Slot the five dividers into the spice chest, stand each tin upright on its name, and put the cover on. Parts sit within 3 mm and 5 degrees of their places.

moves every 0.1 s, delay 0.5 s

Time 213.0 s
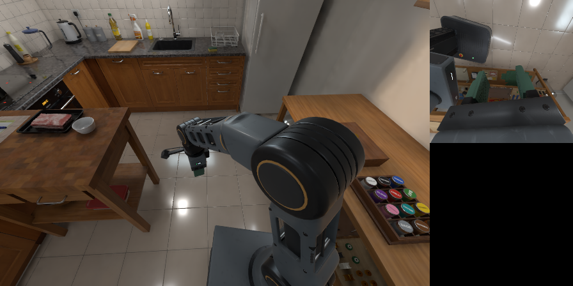C549 R481637340500600500468500595052e527543281

B511501448
R501500500 B512501441
B513501434
R501500501500501500500 B514500428
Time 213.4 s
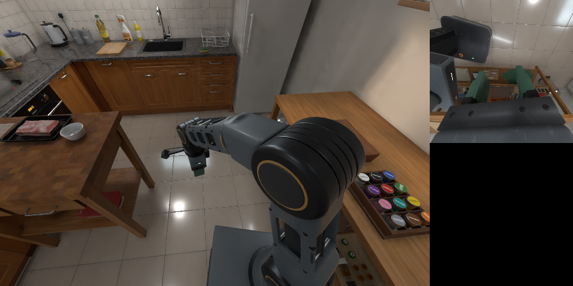C549 R482636340500600500468500595052e527543282

B515500423
B516500419
B517500416
B517500413
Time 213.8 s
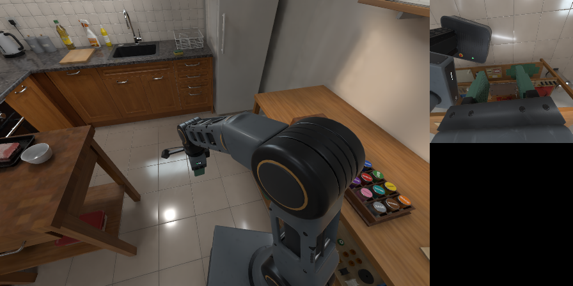C549 R482636340500600500468500595052e528543282

B518499411
B518499409
B518499410
B518499411
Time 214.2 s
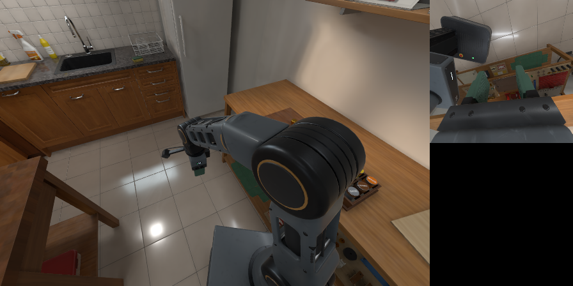C549 R482636340500600500468500595052e528543282

B517499414
B517499415
B516499420
B516499424
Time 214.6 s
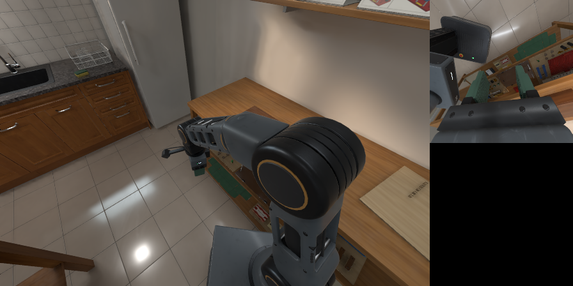C549 R482636340500600500468500595052e528543282

B515499429
B513499435
B512499442
R500500499 B510500450
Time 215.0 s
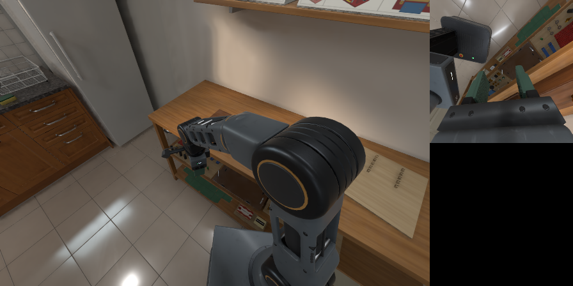C549 R482636340500600500468500595052e528543282

B509500457
B508500465
R499500499 B506500473
B504500482
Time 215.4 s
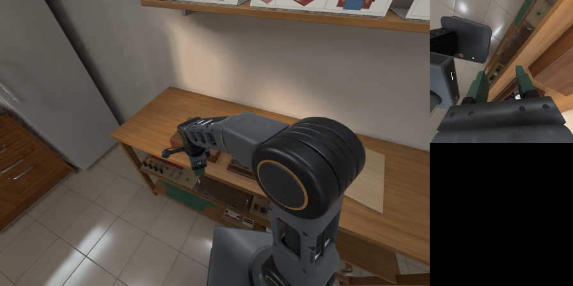C549 R482637340500600500468500595052e527543282

B502500491
R499499499500499500500
hold
R500500500
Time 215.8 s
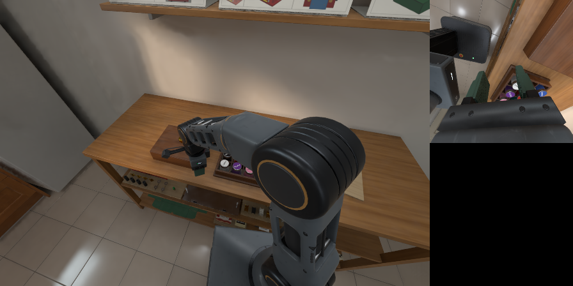C549 R482637340500600500468500595052e527543281

hold
hold
hold
R496491506500501500500 B500500500
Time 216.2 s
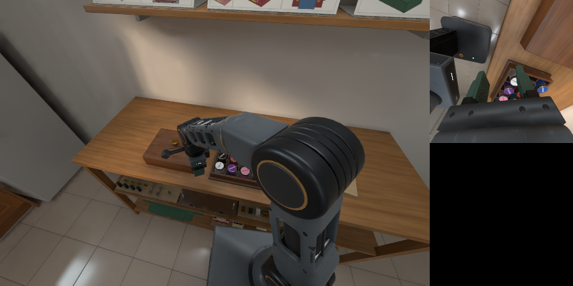C549 R481636340500600500468500595052e526543281

R492484512500503500500
R490488515501509500500
R490494516501516500500
R490497514501518500500
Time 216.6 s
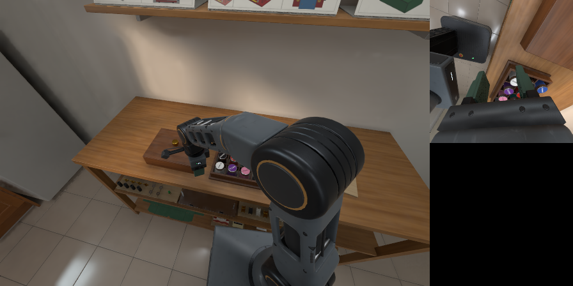C549 R481637340500600500468500595052e526543281

R491499513502518500500
R492500512502519500500
R492500512502519500500
R492501512502518500500
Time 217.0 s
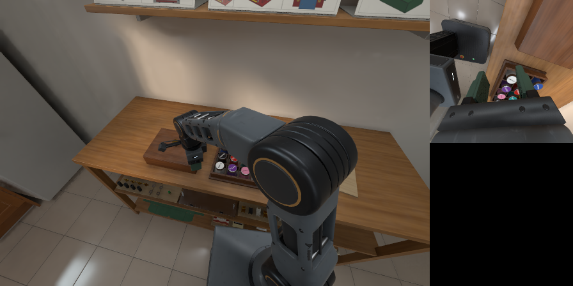C549 R477632346500600500481500598052e524545284

R492501512502518500500
R492501512502518501500
R492501512502518501500
R493502512502518501500
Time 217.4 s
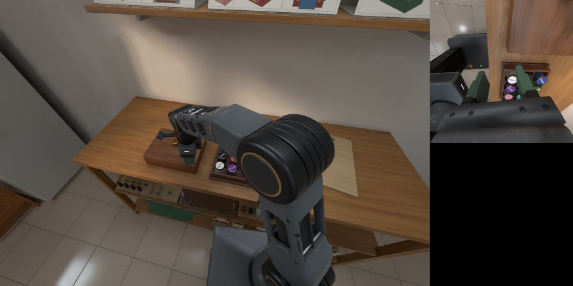C549 R474631351500600503506497600052e521547287

R493502512502518501500
R492502512502519501500
R492502512502519501500
R492502512502518501500
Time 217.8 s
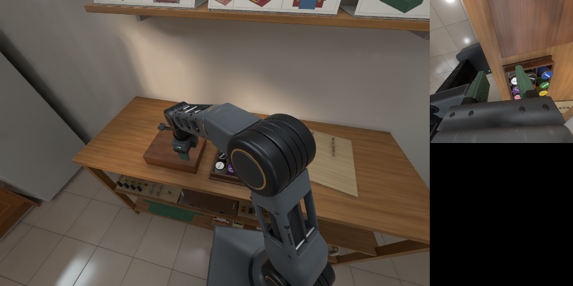C549 R470632356501600505534495594052e518550291

R493502511502518501500
R493502511502518502500
R492502512502518502500
R492502513502518502500
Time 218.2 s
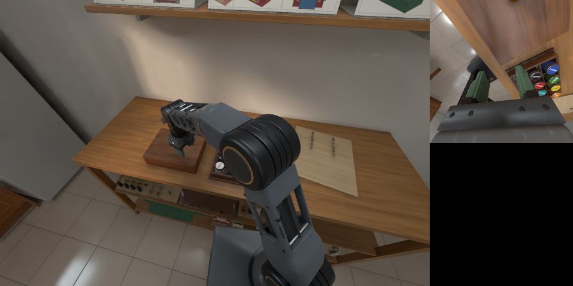C549 R467633361502600508559493580052e515553295

R492502512502518502500
R492502511502518502500
R492502512502518502500
R492502512502519502500
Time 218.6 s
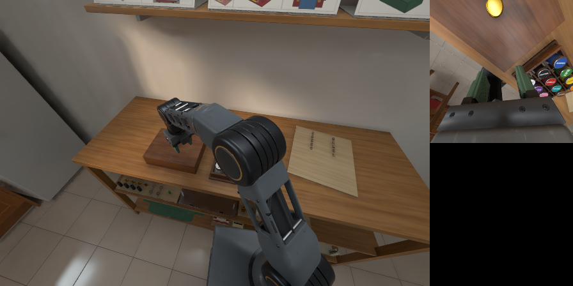C549 R463634367502599510581492558052e512557298

R493503512502519502500
R493503512502518502500
R492503512503518502500
R492504511503518503500
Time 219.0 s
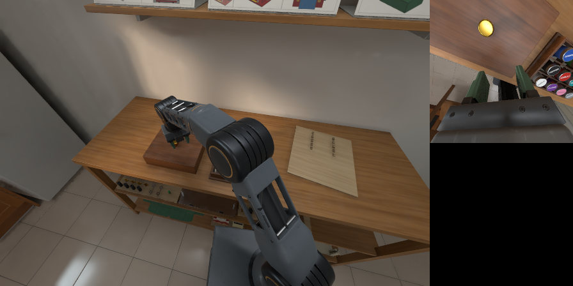C549 R460635372502599512593493536052e509562302

R492505512502517503500
R490508515502516503500
R489512517502515502500
R490517515501509501500
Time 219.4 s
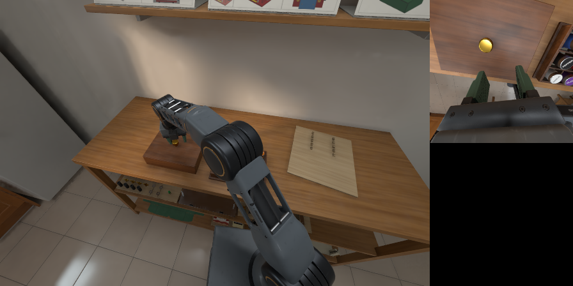C549 R457636377504599514600495508052e506567305

R493519510
R497513505
hold
hold
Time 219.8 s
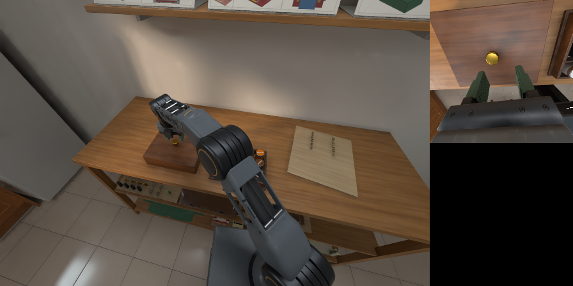C549 R452640384504598517598500479052e502575310

hold
hold
R500509501
R499517501
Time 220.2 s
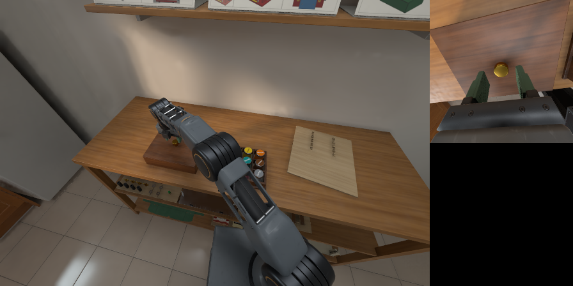C549 R450646387504598517597500477052e500581312

R499519501
R500515500501499500460
R501512500501500500460
R500508500500500500460
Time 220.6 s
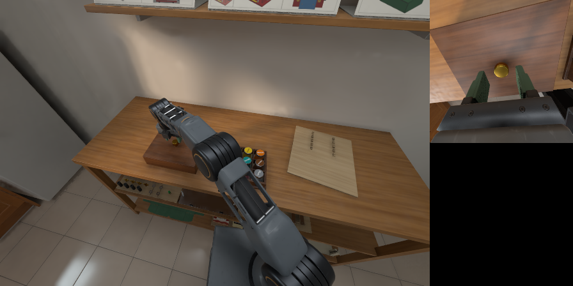C549 R450647387504598517597500477052e500582313

R500505500
R500501500500500500460
R500500500500500500461
hold
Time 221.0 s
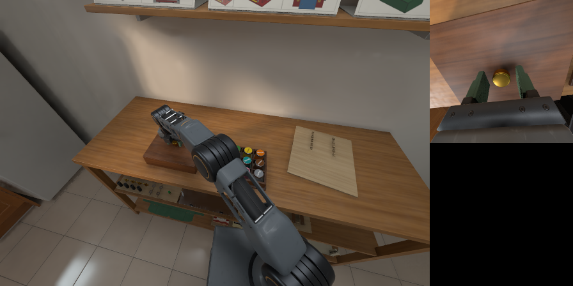C549 R450654387504598518597500477052e499584313

hold
hold
hold
hold
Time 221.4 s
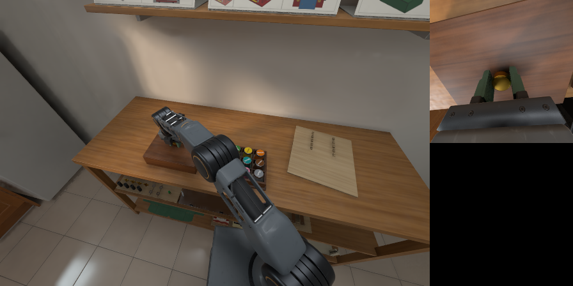C549 R450655387504598517597500478031e499585314

R500494500
R501487500
R504476499
R510467497
R522464494
R534465490
R543470488
R548476487
